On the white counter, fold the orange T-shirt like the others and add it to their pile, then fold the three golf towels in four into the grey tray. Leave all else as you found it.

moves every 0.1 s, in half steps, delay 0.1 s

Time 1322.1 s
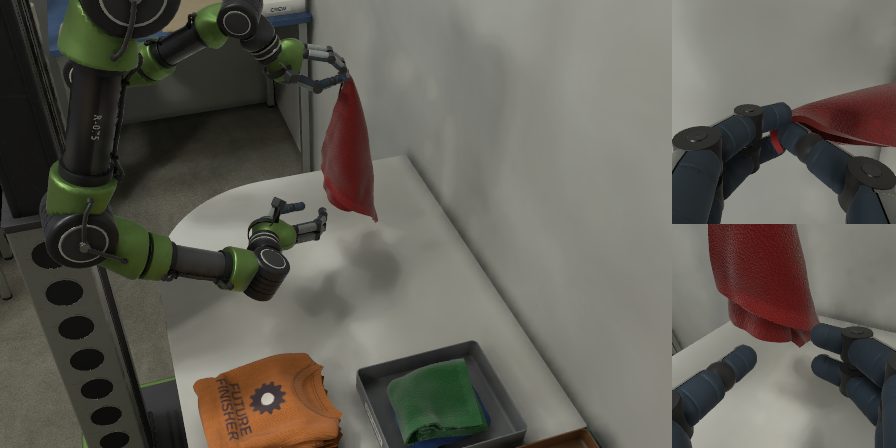C540 R481737535559518579580500440035t500473645i512525647m488525647e400675453 L498677568593535515466594495000t500502645i512496646m488495646e375678576

hold
L498500499500498500500
hold
hold
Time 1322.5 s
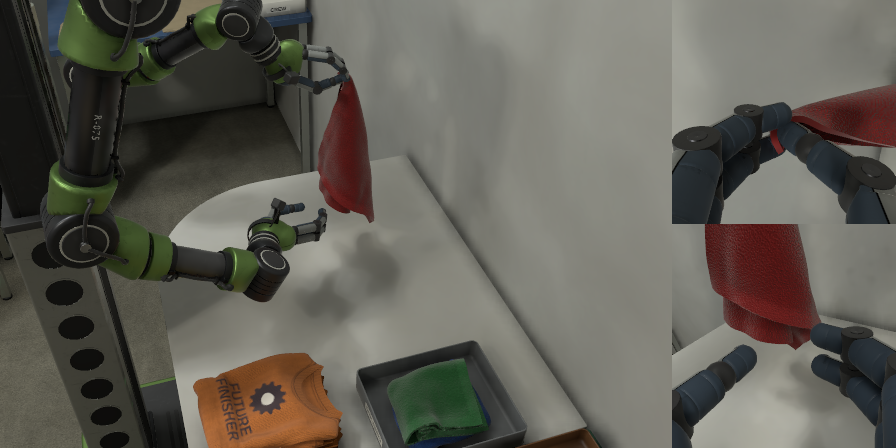C540 R481737535559518579580500440035t500473645i512525647m488525647e400675453 L497677567593534516466594494000t500502645i512496646m488495646e376678576

hold
hold
hold
R500500500 L499500502
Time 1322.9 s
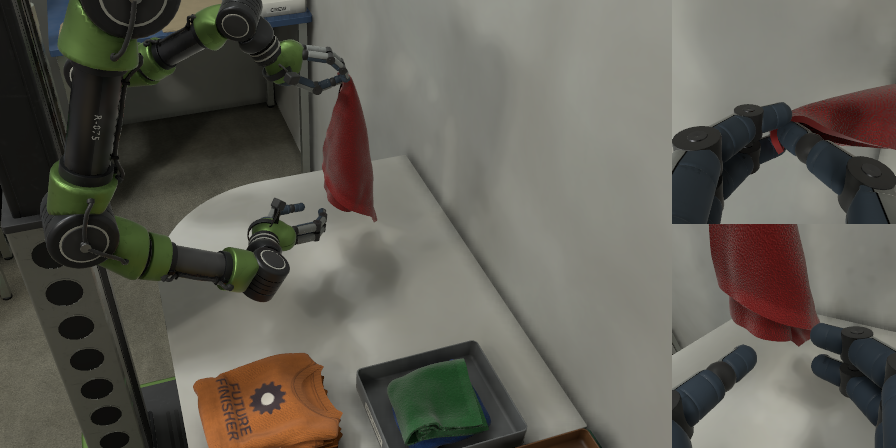C540 R481737535559518579580500440035t500473645i512525647m488525647e400675453 L497677567592534516466594494000t500502645i512496646m488495646e376678576

hold
hold
hold
hold
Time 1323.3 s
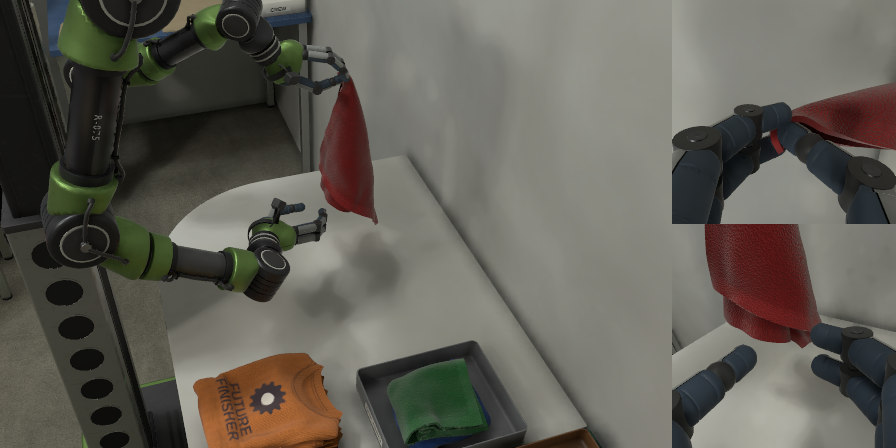C540 R481737535559518579580500440035t500473645i512525647m488525647e400675454 L497677567592534516466594494000t500502645i512496646m488495646e376678576

hold
hold
hold
hold
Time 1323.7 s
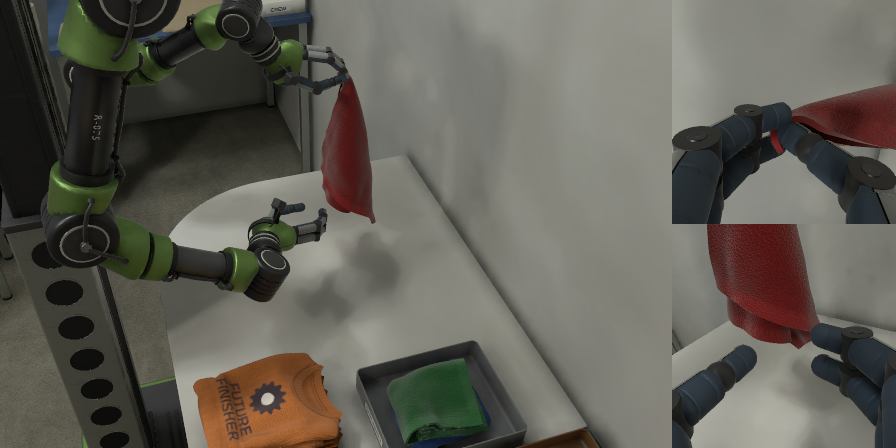C540 R481737535559518579580500440035t500473645i512525647m488525647e400675454 L497677567592534516466594494000t500502645i512496646m488495646e376678576

hold
hold
hold
hold
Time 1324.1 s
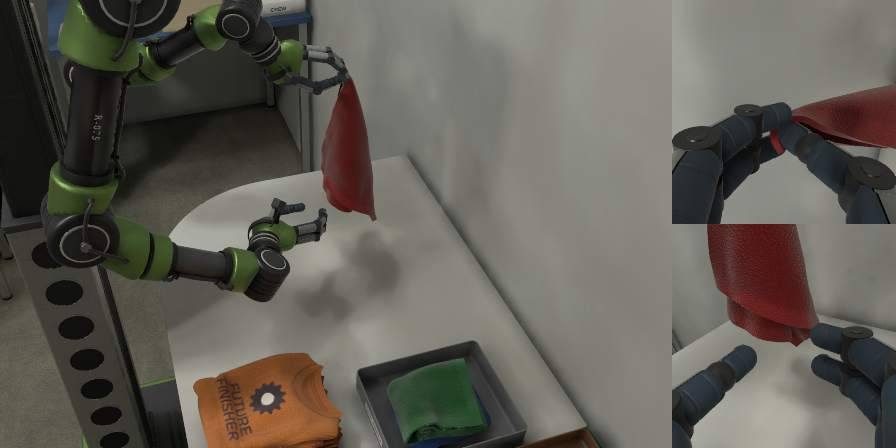C540 R481737535559518579580500440035t500473645i512525647m488525647e400675454 L497677567592534516466594494000t500502645i512496646m488495646e376678576

hold
hold
hold
hold
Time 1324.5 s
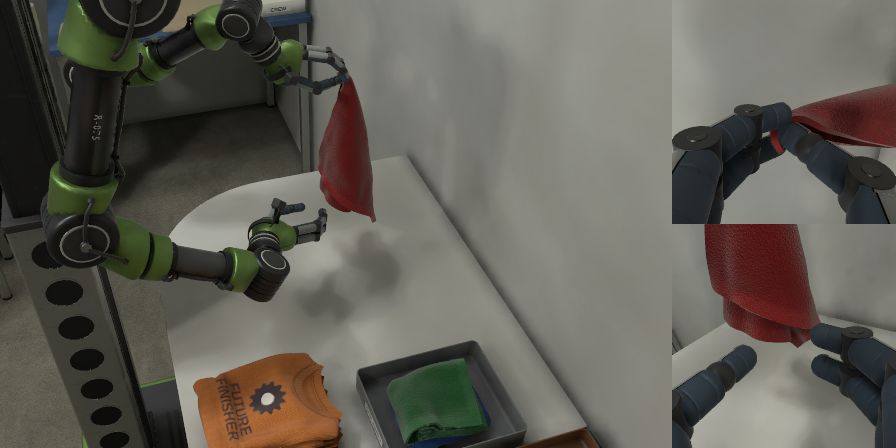C540 R481737535559518579580500440035t500473645i512525647m488525647e400675454 L497677567592534516466594494000t500502645i512496646m488495646e376678576

hold
hold
hold
hold
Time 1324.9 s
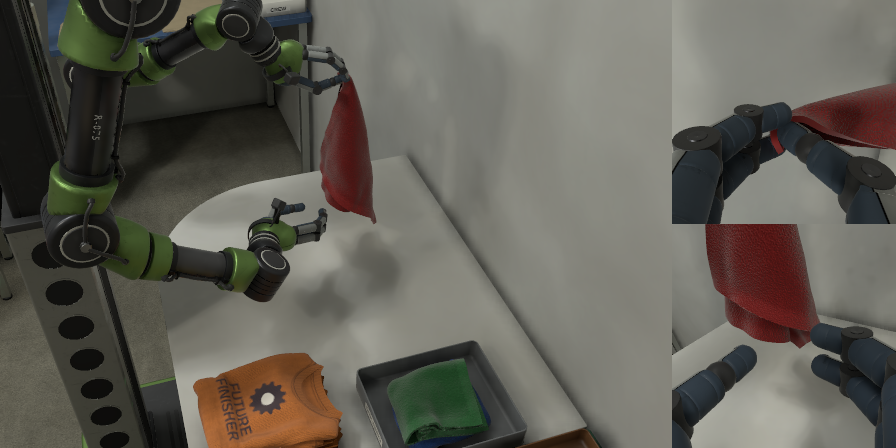C540 R481737535559518579580500440035t500473645i512525647m488525647e400675454 L497677567592534516466594494000t500502645i512496646m488495646e376678576

hold
hold
hold
hold
hold
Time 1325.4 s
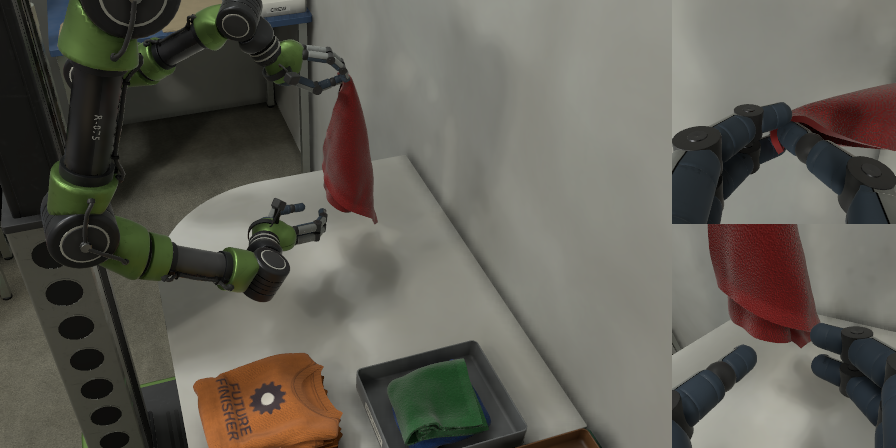C540 R481737535559518579580500440035t500473645i512525647m488525647e400675454 L497677567592534516466594494000t500502645i512496646m488495646e376678576

L500498500498498499500
L499498502496496495500
L499500502495494494500
L497500500492492491500
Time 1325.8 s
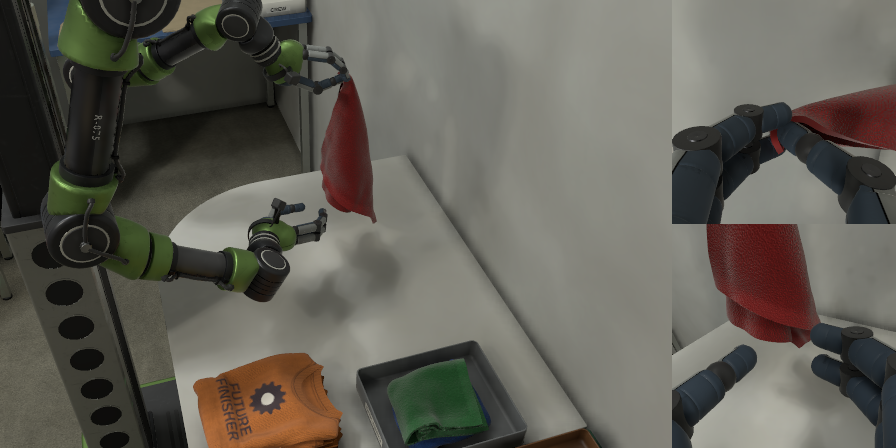C540 R481737535559518579580500440035t500473645i512525647m488525647e400675454 L498677567593533517467594493000t500502645i512496646m488495646e375678576

R499498502 L497500500490490490500
L499500502490486487500
L499500502488484486500
L499500502486482482500
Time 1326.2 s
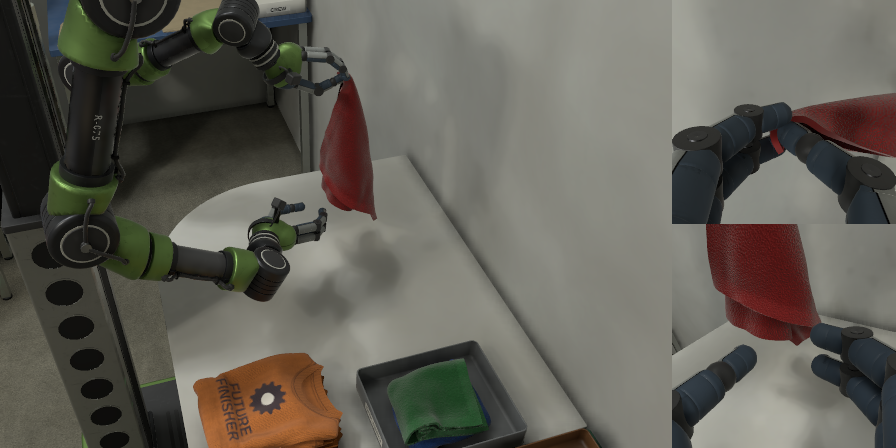C540 R481737535559518579580500440035t500473645i512525647m488525647e400675453 L497677568593529521474595486000t500502645i512496646m488495646e373677577

L499502502485482481500
L499502502483480479500
L500500503483480479500
L499500504481478478500
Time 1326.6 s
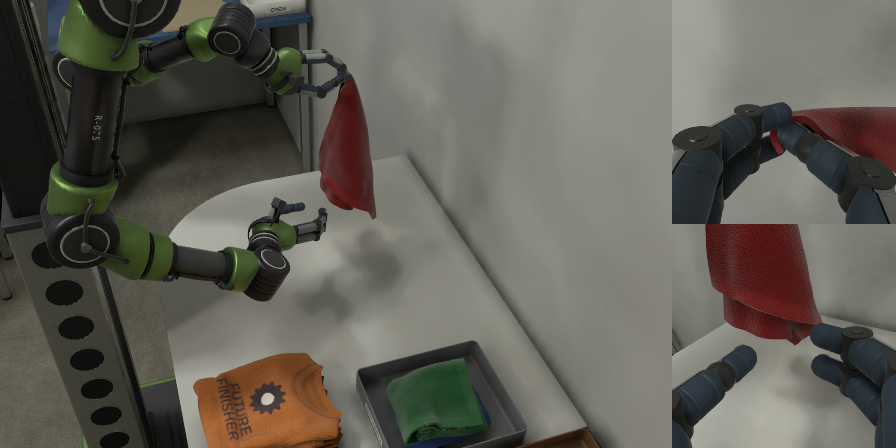C540 R481737535559518579580500440035t500473645i512525647m488525647e400675453 L498677568593521529486596475000t500502645i512496646m488495646e370676579

L499502504480478477500
L500502503480478477500
L499500502481478475500
L499500502481476475500
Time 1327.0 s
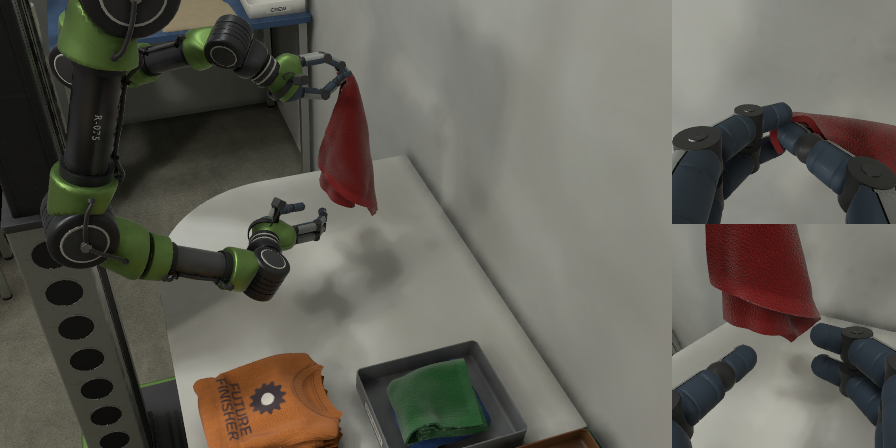C540 R481737535559518579580500440035t500473645i512525647m488525647e400675453 L498677569591513539502593464000t500502645i512496646m488495646e368676582

L499500502480476477500
L500500503478476476500
L500502503478476476500
L500502503481476475500
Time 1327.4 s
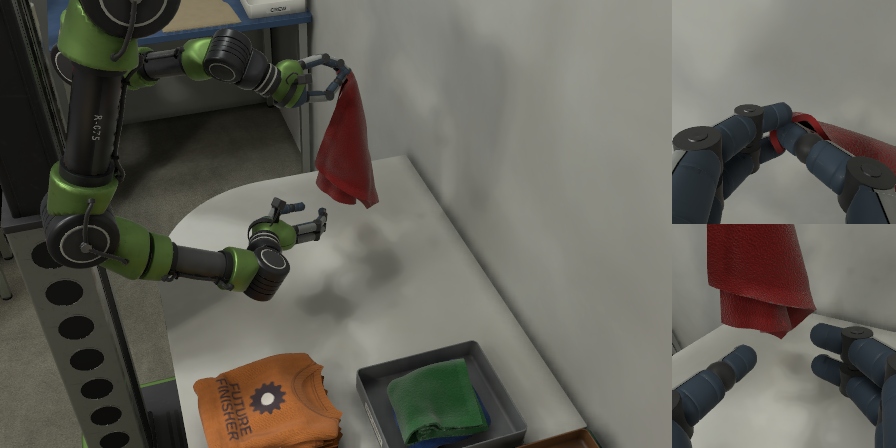C540 R481737535559518579580500440035t500473645i512525647m488525647e400675453 L498677570586506550520587455000t500502645i512497646m488495646e368676584

L500500503481476475500
L502500501480476477500
L502500501480476477500
L502500501480476477500
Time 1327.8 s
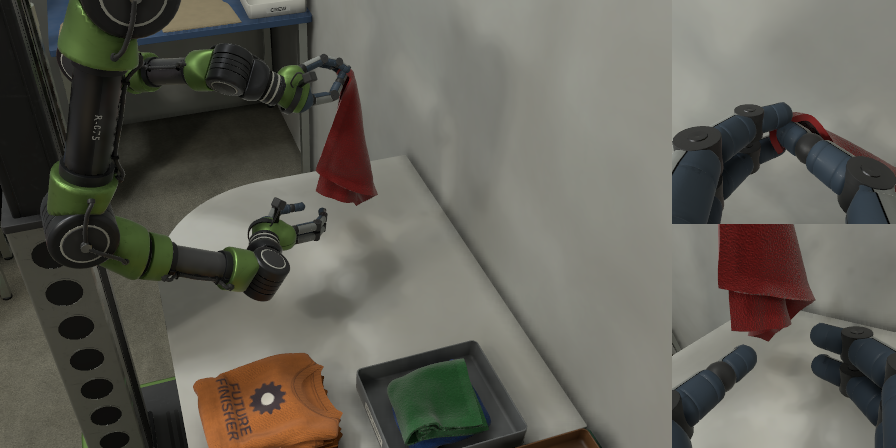C540 R481737535559518579580500440035t500473645i512525647m488525647e400675453 L498677571579502561538578449000t500502645i512497646m488495646e371676585

L500500503481476475500
L500500503480476474500
L500498503480476474500
L502500504480476477500
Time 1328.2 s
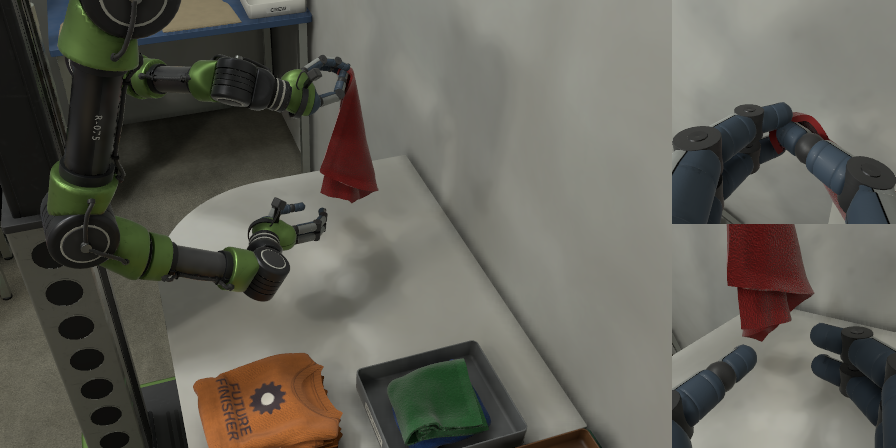C540 R481737535559518579580500440035t500473645i512525647m488525647e400675453 L498677571570499571555565447000t500502645i512497646m488495646e375677584

L502498504480476477500
L502500504480478477500
L500500503481478478500
L500500503481478478500
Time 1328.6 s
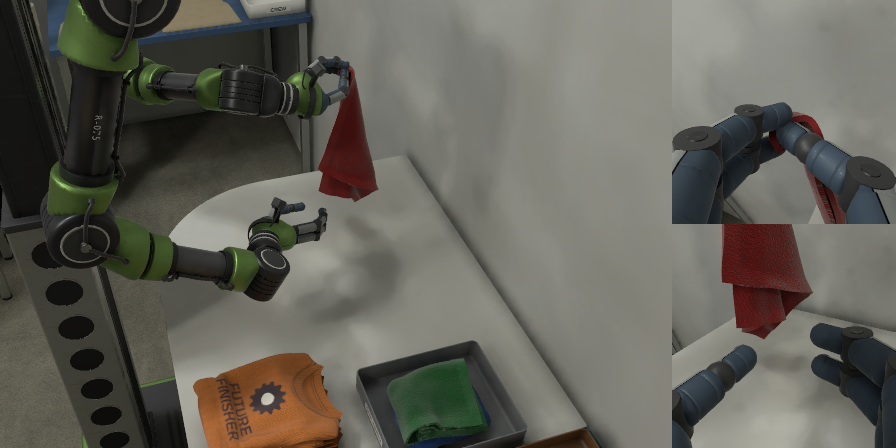C540 R481737535559518579580500440035t500473645i512525647m488525647e400675453 L498677572560499580569551449000t500502645i512497646m488495646e379678582

L500498503483480479500
L500498503485482481500
L500498503486482482500
L500498503487484485500
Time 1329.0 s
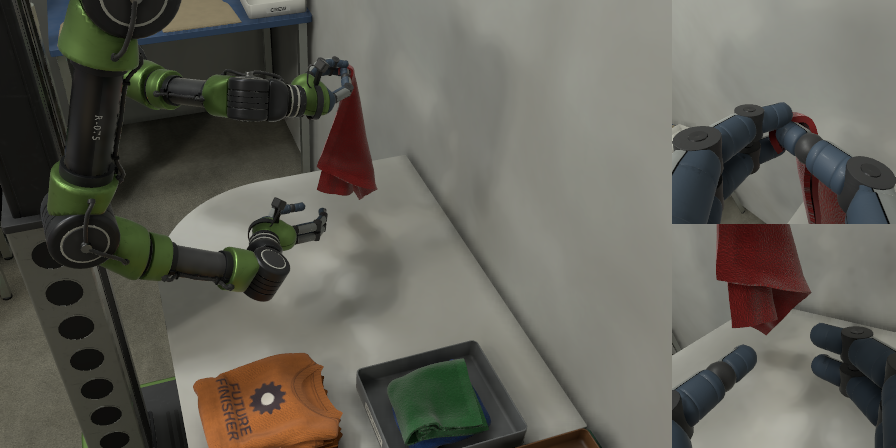C540 R481737535559518579580500440035t500473645i512525647m488525647e400675453 L498677573550501586580538453000t500502645i512497646m488495646e384679580

L500498503488486486500
L499500502490488490500
L499500502492490491500
L499498502495494494500
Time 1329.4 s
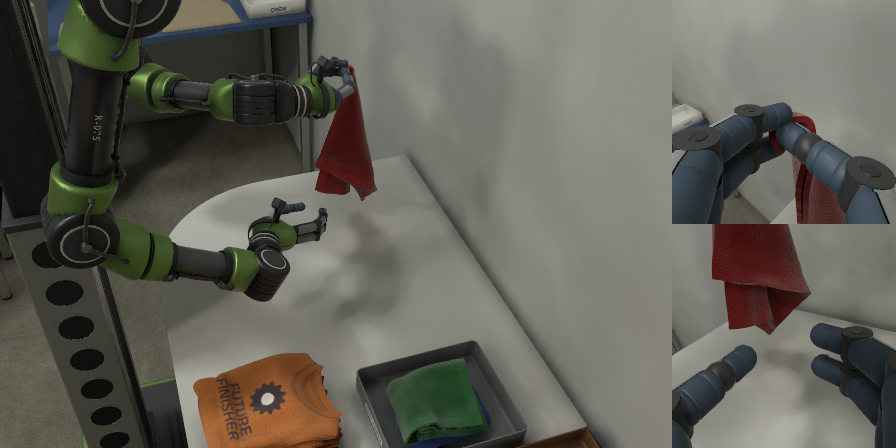C540 R482737535559518579580500440035t500473645i512525647m488525647e400675453 L498678573544504590586529457000t500502645i512497646m488495646e387680578

L499498502496496495500
hold
hold
hold
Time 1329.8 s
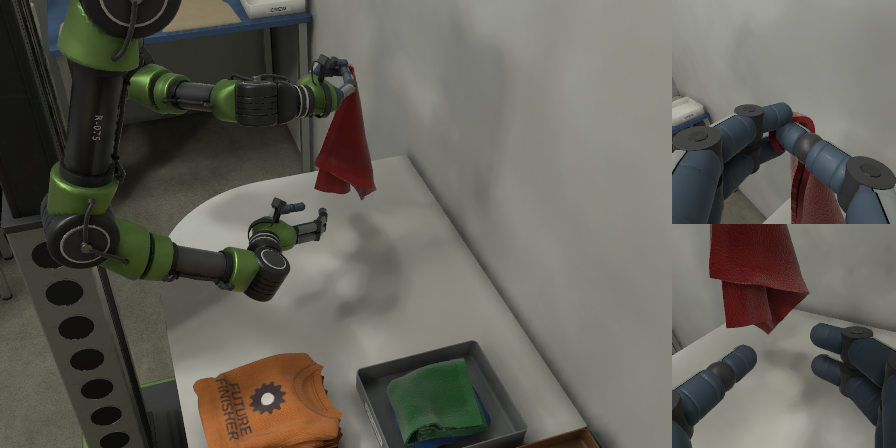C540 R482737535559518579580500440035t500473645i512525647m488525647e400675453 L498677573542504591587526459000t500502645i512497646m488495646e388680577

hold
hold
hold
hold
hold
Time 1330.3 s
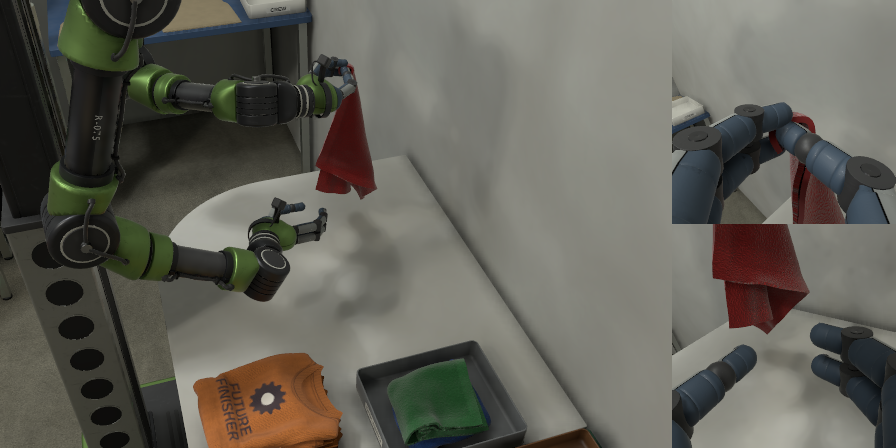C540 R482737535559518579580500440035t500473645i512525647m488525647e400675453 L498677573542504591587526459000t500502645i512497646m488495646e388680577

hold
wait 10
L498500499500498500500
R499500502500502500500 L498500499500496500500
R499500504499504502500 L498498499502494501500
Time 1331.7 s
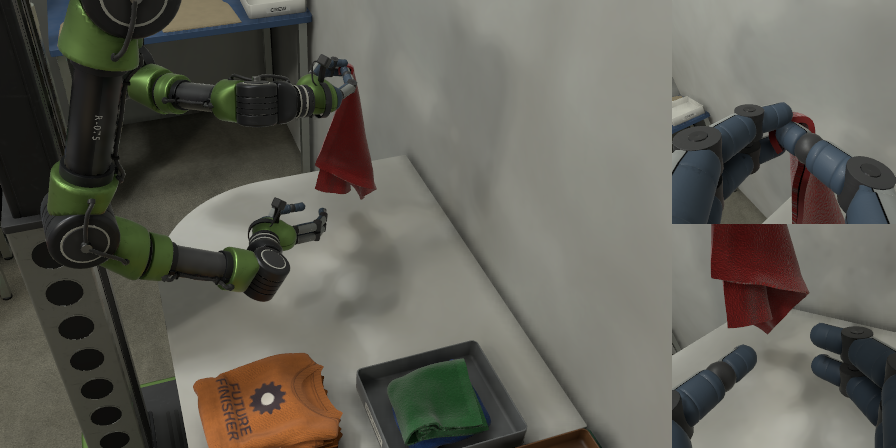C540 R481737535559518579580500440035t500473645i512525647m488525647e400675453 L498677574542504591587526459000t500502645i512497646m488495646e388680577

R498502506496504502500 L500498500500490503500
R497502510495506504500t500504499i500497499m500497499 L501498498502488504500
R496502512494506505500t500500501i500499500m500499500 L503500500501484506500
R496502515492508507500t500500501 L503500500501482506500
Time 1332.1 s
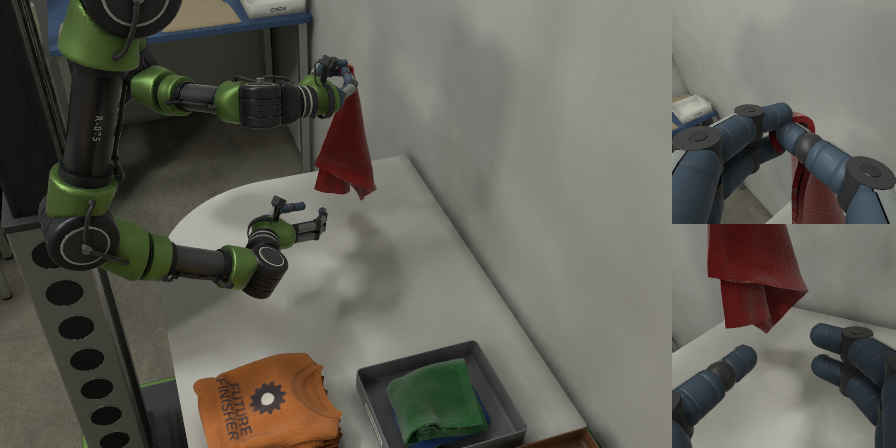C540 R482737536560519578579500439035t500473645i512525646m488525647e400675452 L498677573538504592589527462000t500502645i512497646m488495646e391680576

R498502516492510507500t500499500 L503498500501478506500
R499502517491510508500 L502498501501476508500
R498502519491510508500 L503498500501474508500
R498502519491512508500 L503498500501474508500
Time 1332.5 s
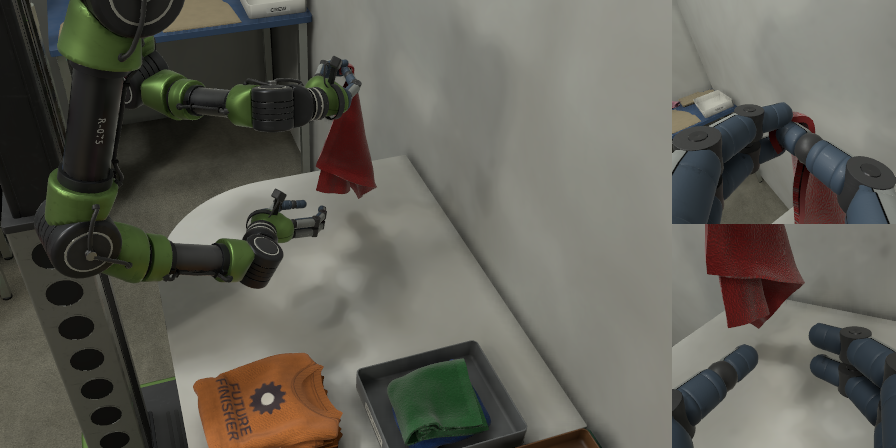C540 R482738539563525573576501435033t500474645i512525646m488524646e401674447 L499677574526505596591531474000t500502645i512497646m488495646e397681572

R495502519491512508500 L503500500501474508500
R495502519491512508500 L502500501503474510500
R497502520491510508500 L502500501503476510500
R497502520491510508500 L503498500501476508500
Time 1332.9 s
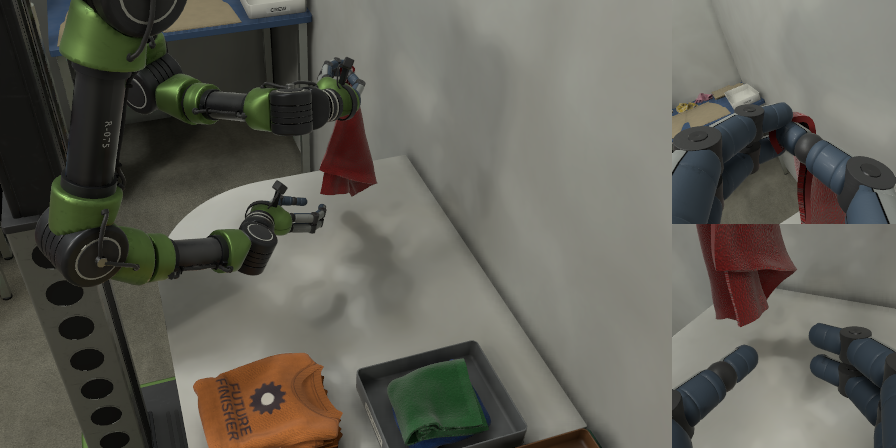C540 R481739542566532567571501430033t500474645i512525646m488524647e404674442 L499678574511504599593536488000t500502645i512497646m488495646e404680567

R497502520491512508500 L503498500501476508500
R497502520491512508500t500503499i500497499m500497499 L502498501502474507500
R497502518491510508500t500499500i500500501m500499500 L502500501502476507500
R498502516491510508500t500503500i500497500m500497500 L502500501502478507500
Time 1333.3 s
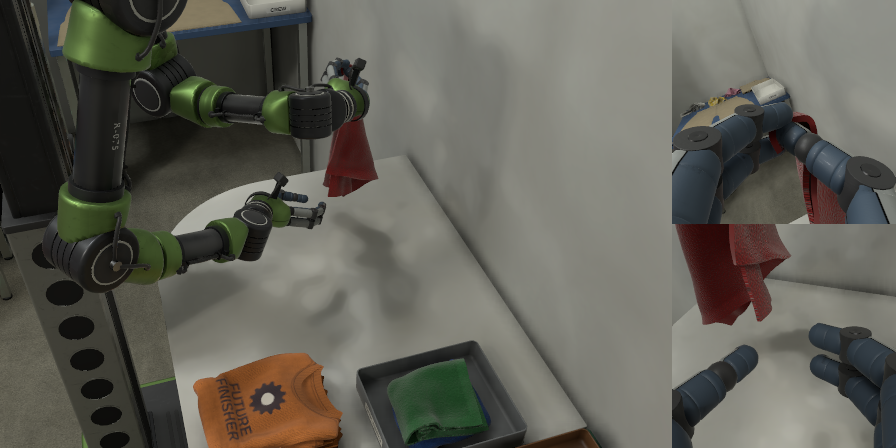C540 R481740545569539561566501425032t500475645i512524646m488524646e408674439 L500677574497503600591541501000t500502645i512497646m488495646e412679562

R496500515494508508500t500499501i500501501m500501501 L500500500502480507500
R496500515495508506500i500501500 L500498500501482506500
R496500512496506505500 L499498502501486506500
R498500509m500501500 L499498502500490503500
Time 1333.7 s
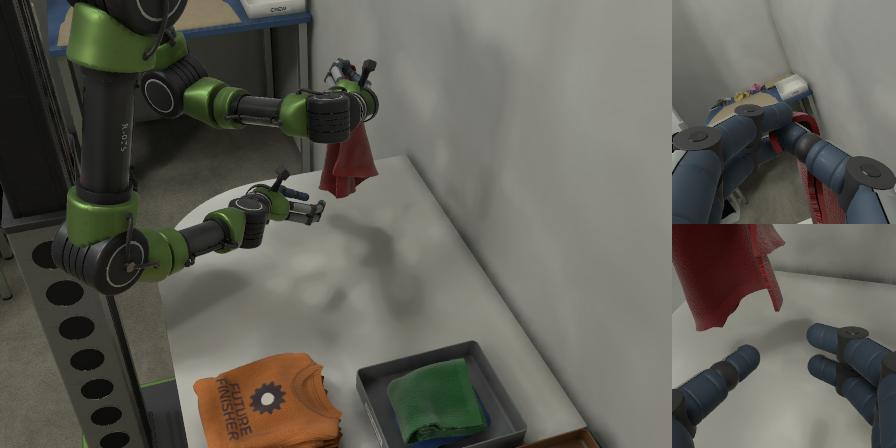C540 R481740547570544557563500422031t500475645i512523647m488523647e412675439 L500678574486501599589544512000t500502645i512497646m488495646e418677559

R498498506497504500500 L499498502500492503500
R498498503497502500500
L497500500500498500500
hold
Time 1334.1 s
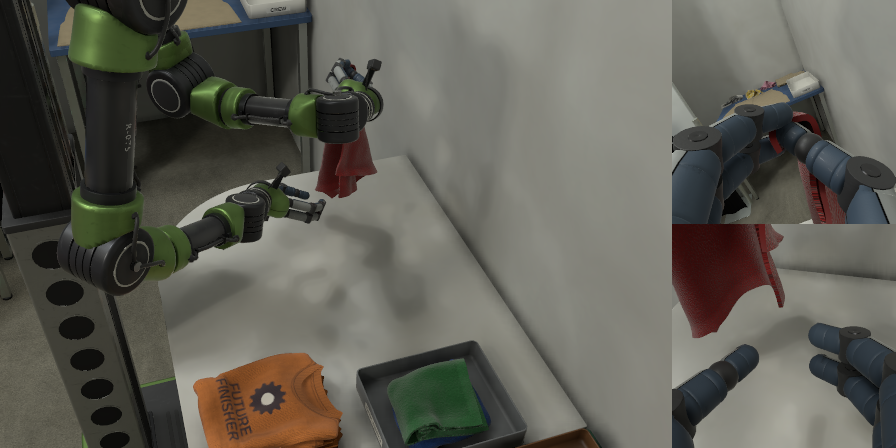C540 R481740548570547554561500421033t500475646i512524647m488524647e413675439 L500677574480501598587546518000t500502645i512497646m488495646e421677558

hold
hold
hold
hold
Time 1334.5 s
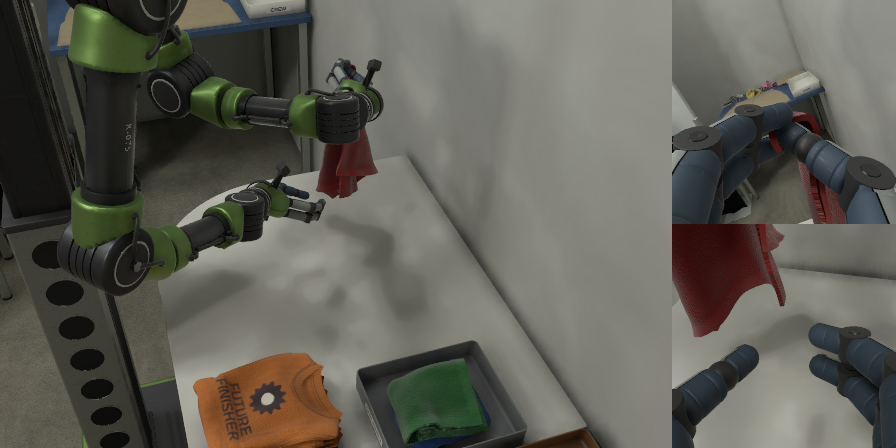C540 R481740548570547553561500421033t500475646i512524647m488524647e413675438 L500678574480501598587545518000t500502645i512497646m488495646e421677558

L496498502
hold
hold
L494498501
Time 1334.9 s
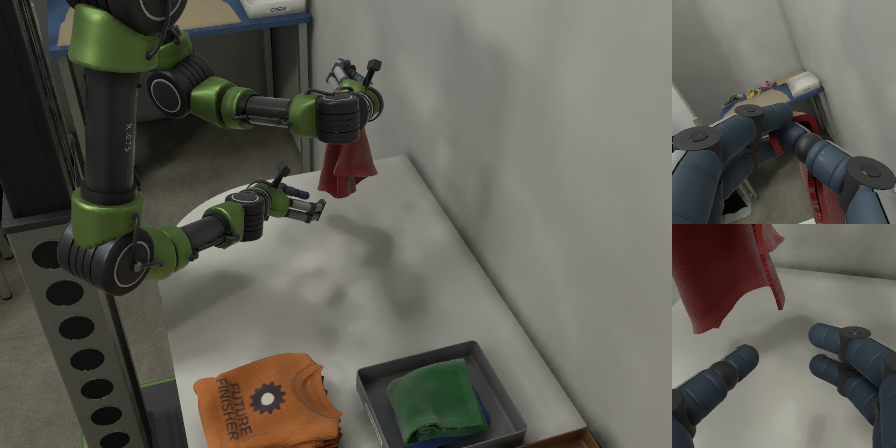C540 R481740548570547553561500420033t500475646i512524647m488524647e413675439 L500678574480501598587545517000t500502645i512497646m488495646e421677558

hold
hold
hold
hold
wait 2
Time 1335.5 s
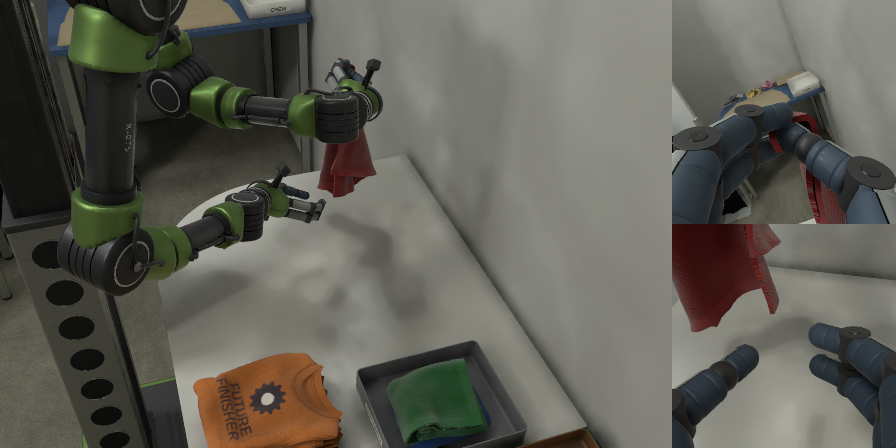C540 R481740548570547553561500420033t500475646i512524647m488524647e413675439 L500677574480501598587545517000t500502645i512497646m488495646e420677558

hold
hold
hold
hold
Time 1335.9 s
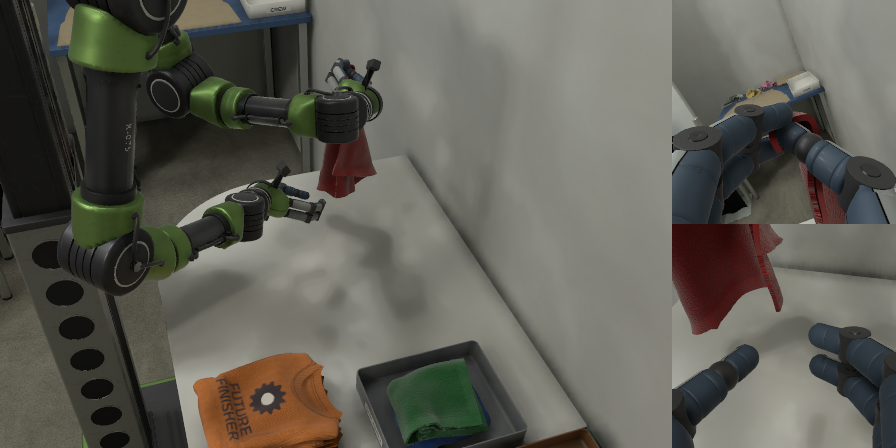C540 R481740548570547553561500420033t500475646i512524647m488524647e413675439 L500677574480501598587545517000t500502645i512497646m488495646e420677558

hold
hold
hold
hold
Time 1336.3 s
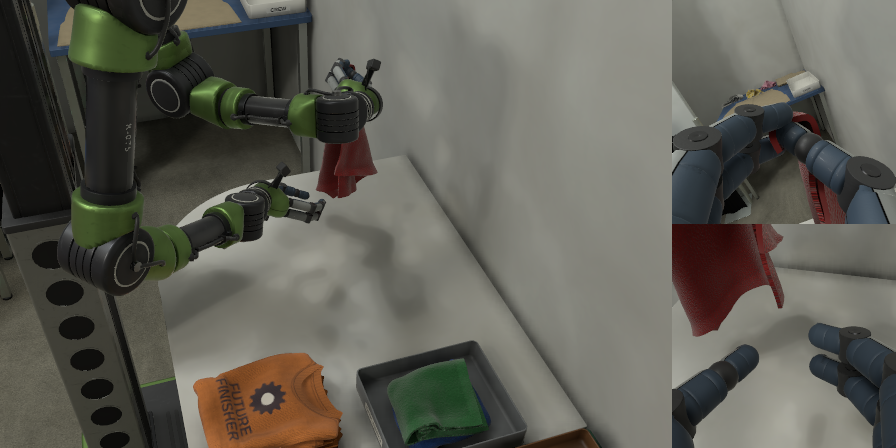C540 R481740548570547553561500421033t500475646i512524647m488524647e413675439 L500677574480501598587545517000t500502645i512497646m488495646e420677558

hold
R500500503
R506500512501502498500
R517500523
R529502535502504497500
R538502542502506497500t500501500i500499500
